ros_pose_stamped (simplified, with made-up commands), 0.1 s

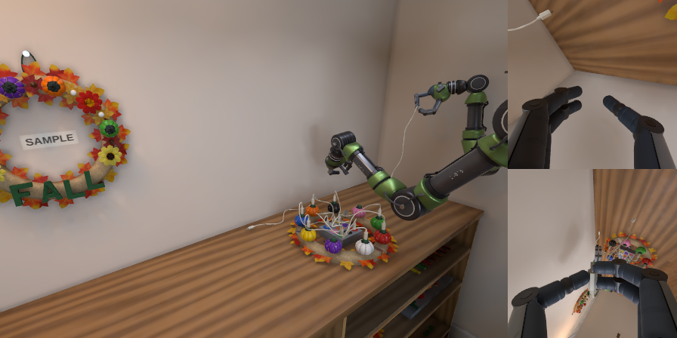R 573 -238 482, 47 56 -68, -81 -3 -58, 5, tips 0 -12 127, 12 10 129, -12 11 129. L 719 76 217, 29 -76 -58, 49 64 -60, 30, tips 0 24 146, 12 -23 147, -12 -23 147. Base. Camera -89 1071 630, 81 -50 -31, -53 -85 -3
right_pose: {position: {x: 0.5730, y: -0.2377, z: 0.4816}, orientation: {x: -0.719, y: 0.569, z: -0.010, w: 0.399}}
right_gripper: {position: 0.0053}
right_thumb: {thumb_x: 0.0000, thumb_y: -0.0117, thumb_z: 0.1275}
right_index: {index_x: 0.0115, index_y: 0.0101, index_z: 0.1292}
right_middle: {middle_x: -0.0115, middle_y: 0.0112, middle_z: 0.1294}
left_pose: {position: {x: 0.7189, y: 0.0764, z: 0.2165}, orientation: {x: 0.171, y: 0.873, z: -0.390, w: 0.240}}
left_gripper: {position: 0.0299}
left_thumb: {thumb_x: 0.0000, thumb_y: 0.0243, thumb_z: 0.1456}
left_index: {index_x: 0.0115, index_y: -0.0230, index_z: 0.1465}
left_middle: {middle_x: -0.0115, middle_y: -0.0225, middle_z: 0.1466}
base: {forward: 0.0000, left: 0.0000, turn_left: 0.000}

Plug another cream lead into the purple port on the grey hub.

right_pose: {position: {x: 0.5851, y: -0.2145, z: 0.4491}, orientation: {x: -0.709, y: 0.566, z: 0.010, w: 0.421}}
right_gripper: {position: 0.0000}
right_thumb: {thumb_x: 0.0000, thumb_y: -0.0040, thumb_z: 0.1233}
right_index: {index_x: 0.0115, index_y: 0.0044, index_z: 0.1260}
right_middle: {middle_x: -0.0115, middle_y: 0.0034, middle_z: 0.1248}
left_gripper: {position: 0.0298}
left_thumb: {thumb_x: 0.0000, thumb_y: 0.0244, thumb_z: 0.1456}
left_index: {index_x: 0.0115, index_y: -0.0231, index_z: 0.1465}
left_middle: {middle_x: -0.0115, middle_y: -0.0228, middle_z: 0.1467}
base: {forward: -0.0001, left: 0.0000, turn_left: 0.000}
